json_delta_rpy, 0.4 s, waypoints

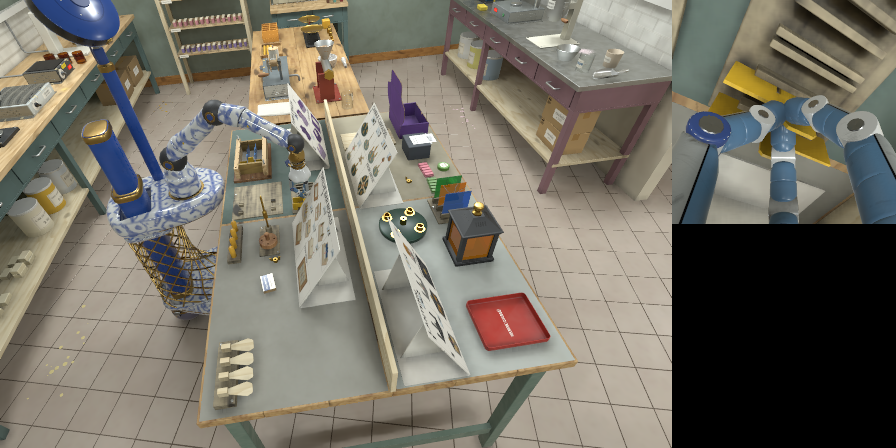R 540 -299 59, 1 0 -100, 98 -21 1, 0, tips 0 -6 146, 7 3 146, -7 3 146. Base. Camera 295 -1551 1095, 21 69 -70, 94 -34 -6

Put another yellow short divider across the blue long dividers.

{"arm": {"position": {"x": -45.5, "y": 119.1, "z": 63.4}, "thumb": {"thumb_x": 0.0, "thumb_y": 5.7, "thumb_z": -3.0}, "index": {"index_x": -12.0, "index_y": -4.1, "index_z": -6.0}, "middle": {"middle_x": 11.0, "middle_y": -5.0, "middle_z": -6.0}}}
